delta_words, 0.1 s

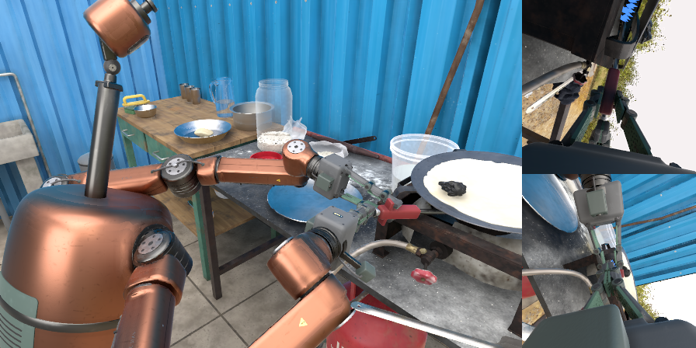R 209 399 618, 63 14 77, 17 -98 4, 0. L 268 411 649, 70 20 -69, 19 -98 -9, 26. Camera 1403, -2 44 90, 100 4 0

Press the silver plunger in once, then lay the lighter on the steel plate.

R left 26 up 4 near 12 cw 1 L left 3 near 1 tipaway 0 close 25
